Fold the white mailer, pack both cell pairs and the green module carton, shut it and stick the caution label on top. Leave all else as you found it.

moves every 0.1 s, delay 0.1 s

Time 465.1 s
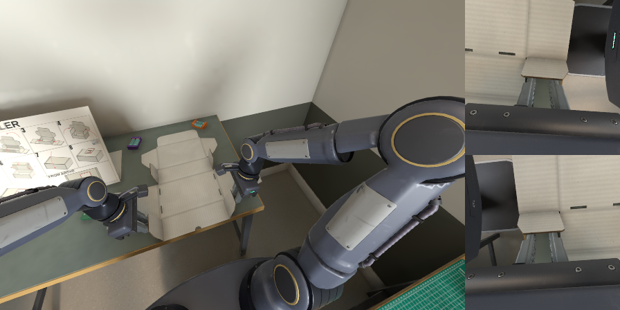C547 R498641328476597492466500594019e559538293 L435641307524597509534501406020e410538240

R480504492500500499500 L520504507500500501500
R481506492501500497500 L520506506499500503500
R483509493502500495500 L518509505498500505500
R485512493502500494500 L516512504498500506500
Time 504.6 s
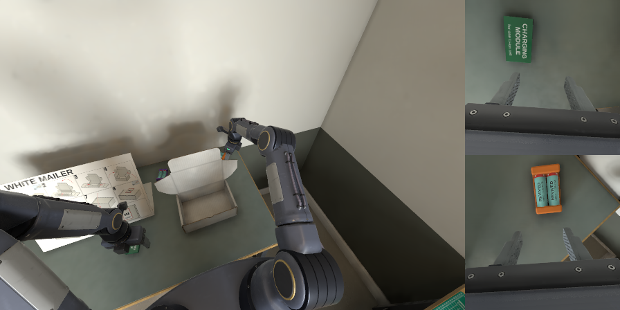C547 R494686420480598508540500591062e530595351 L412679300501600500599499514068e409547272

B524518500
B513510500
hold
hold
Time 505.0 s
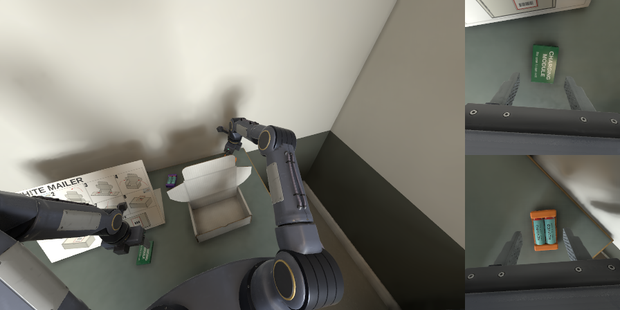C547 R494686419481598508540501592062e533594348 L412679300501600500599499514068e412547270

hold
hold
hold
hold
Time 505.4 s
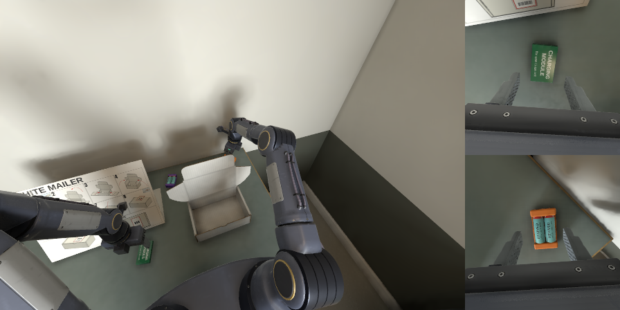C547 R494686420480598508540501592062e532595349 L412679300500600500599499514068e411547271

hold
L501517499
L502532499500501501500
L502525499
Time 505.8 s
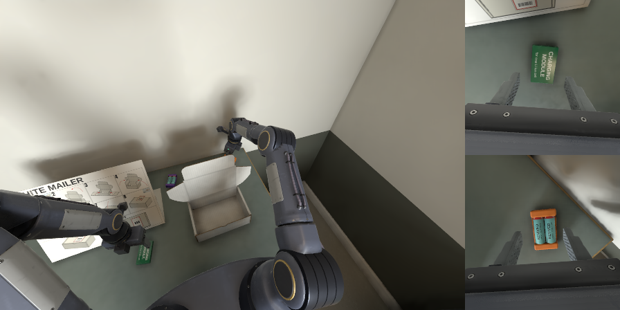C547 R494686420480598508540500592062e532595350 L412683300500600500599500513068e411551279

L501508500
hold
hold
L501510500
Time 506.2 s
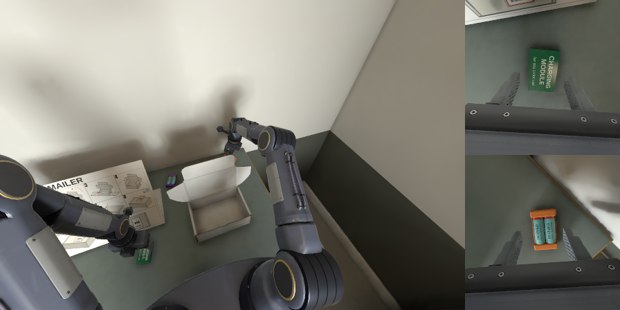C547 R494686420480598508540500592062e532595349 L412688300500600500599500513068e412553281

L501521500
L500521500
L500514499
L500507498
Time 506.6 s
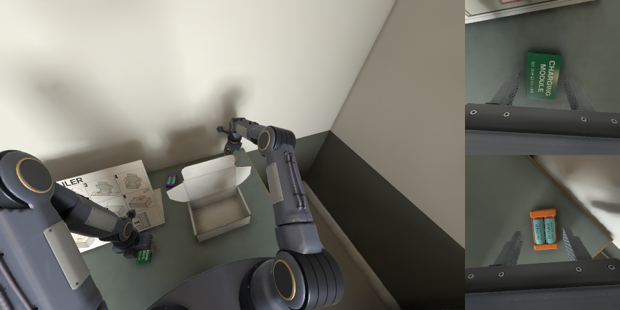C547 R494686420480598508540501592062e532595349 L412694301500600500599500513068e412558287

hold
hold
L501499500500500500497
hold
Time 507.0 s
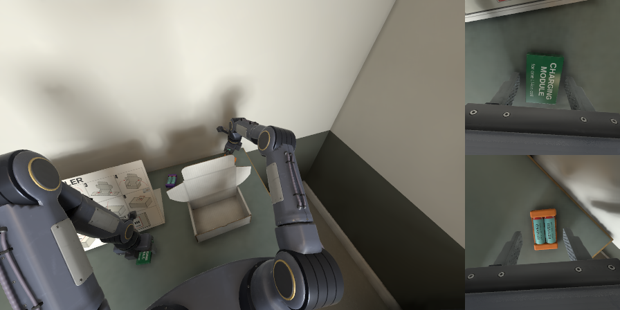C547 R494686420480598508540501592062e532595349 L412696300500600500599500513068e412560289

hold
L500500499
L500500499500500500497
hold
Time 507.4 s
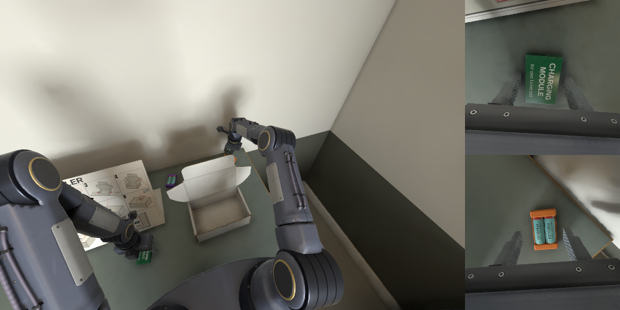C547 R494686420480598508540501592062e532595349 L412696301500600500599500513062e412560289

L500499499500500500497
hold
L500499499500500500497
hold
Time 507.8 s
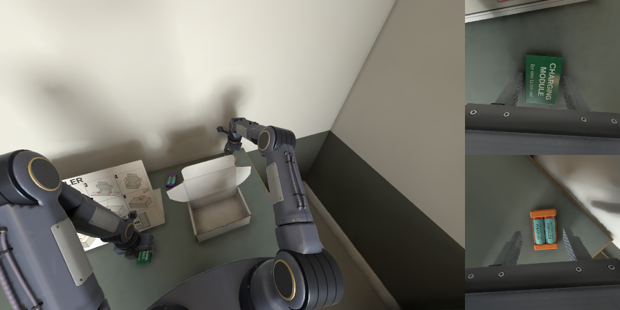C547 R494686420480598508540501592062e532595349 L412696301500600500599500513056e412560289

L500500499501500500497
hold
L500500499500500500497
hold
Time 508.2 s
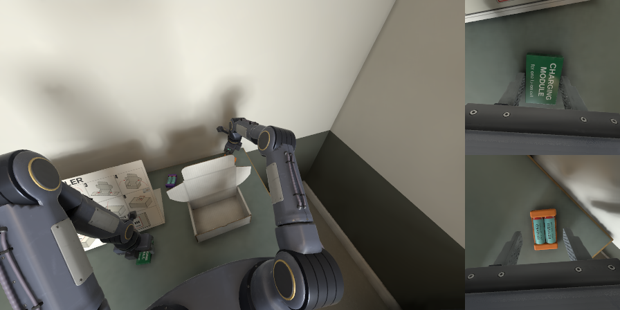C547 R494686420480598508540501592062e532595349 L412696301500600500599500513050e412560289

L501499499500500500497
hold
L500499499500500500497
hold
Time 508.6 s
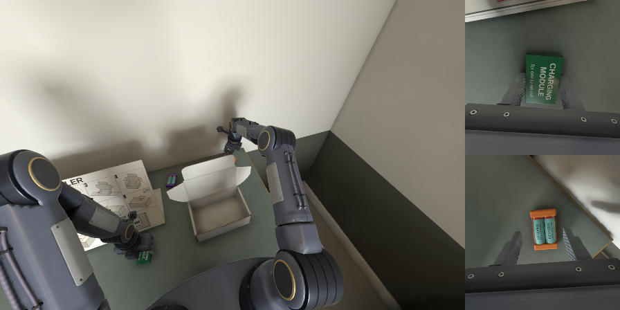C547 R494686420480598508540501592062e532595349 L412696300500600500599500513049e412560289

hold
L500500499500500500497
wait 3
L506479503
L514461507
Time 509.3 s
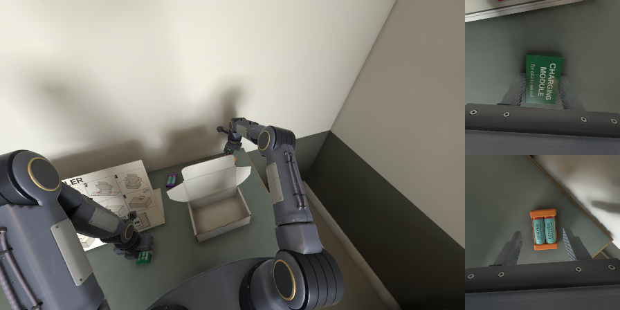C547 R494686420480598508540501592062e532595349 L413693301500600500599500513049e413557286

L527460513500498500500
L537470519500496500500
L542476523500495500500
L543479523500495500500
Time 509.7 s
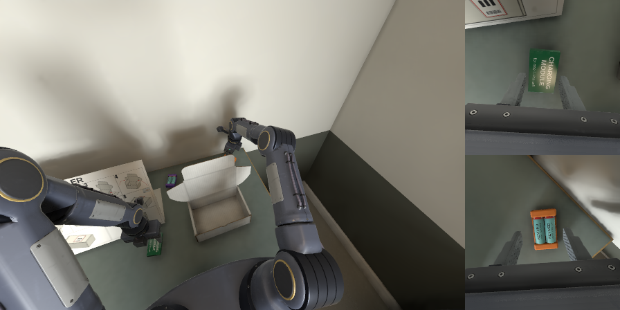C547 R494686420480598508540501592062e532595349 L427679309499600500598501518046e423548279

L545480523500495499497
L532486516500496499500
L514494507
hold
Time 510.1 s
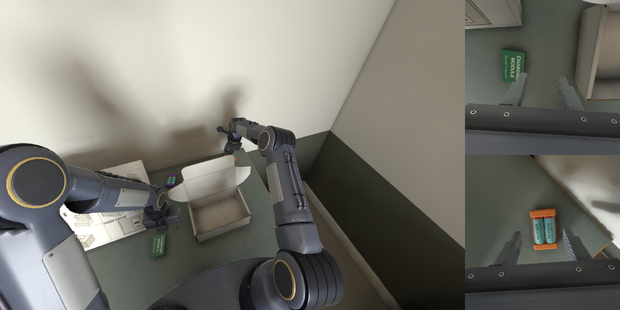C547 R493686420480598508540501592062e532595349 L440673316500600500597500523043e431546279

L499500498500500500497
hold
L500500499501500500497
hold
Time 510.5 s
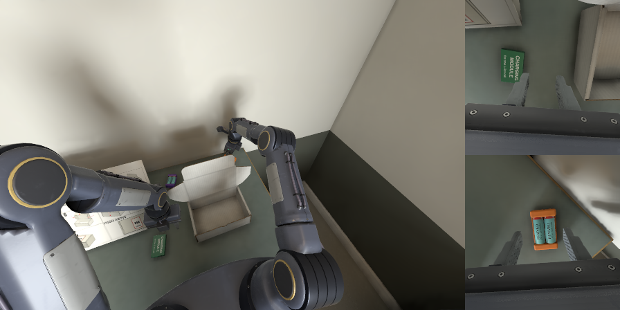C547 R493686420480598508540501592062e532595349 L440673316500600500597500523037e431546279

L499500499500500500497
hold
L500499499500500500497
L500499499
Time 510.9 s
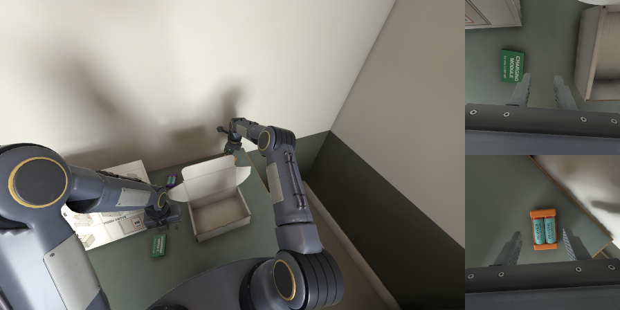C547 R494686420480598508540501592062e532595349 L440674316500600500597500523031e431546279

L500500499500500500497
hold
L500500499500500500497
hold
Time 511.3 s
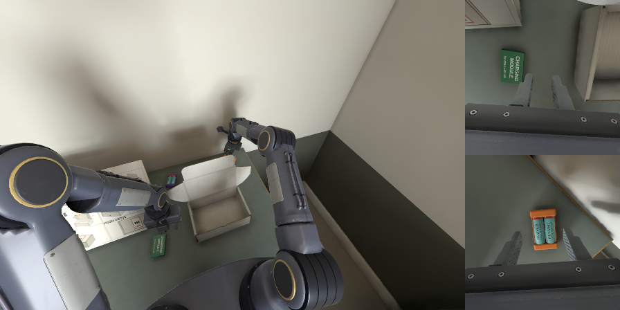C547 R494686420480598508540501592062e532595349 L440674316500600500597500523025e431546279

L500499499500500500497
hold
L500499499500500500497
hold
